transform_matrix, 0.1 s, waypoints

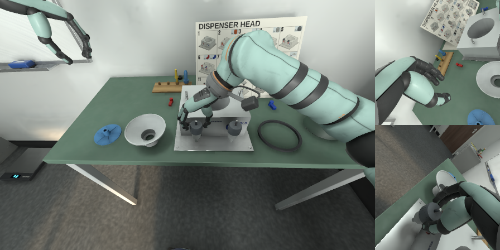R 509 44 107, 0 0 -100, -15 99 0, 40, tips 13 13 105, 20 66 105, 5 65 106. L 529 312 286, 0 0 -100, -91 42 0, 26, tips 12 -20 104, 21 -58 106, 5 -58 106. Base. Camera 257 15 393, 65 14 -75, 15 -99 -5
right matrix: -0.988 -0.152 0.002 0.509 -0.152 0.988 -0.003 0.044 -0.001 -0.004 -1.000 0.107; gripper: 0.040; thumb: 0.013 0.013 0.105; index: 0.020 0.066 0.105; middle: 0.005 0.065 0.106
left matrix: -0.417 -0.909 0.001 0.529 -0.909 0.417 0.000 0.312 -0.001 -0.001 -1.000 0.286; gripper: 0.026; thumb: 0.012 -0.020 0.104; index: 0.021 -0.058 0.106; middle: 0.005 -0.058 0.106
base: 0.000 0.000 0.000

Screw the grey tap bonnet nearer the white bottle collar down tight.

right matrix: -0.875 -0.484 0.001 0.509 -0.484 0.875 -0.003 0.046 0.001 -0.003 -1.000 0.107; gripper: 0.031; thumb: 0.013 0.018 0.105; index: 0.020 0.062 0.105; middle: 0.005 0.060 0.106
left matrix: -0.426 -0.905 -0.001 0.528 -0.905 0.426 -0.001 0.312 0.001 0.000 -1.000 0.286
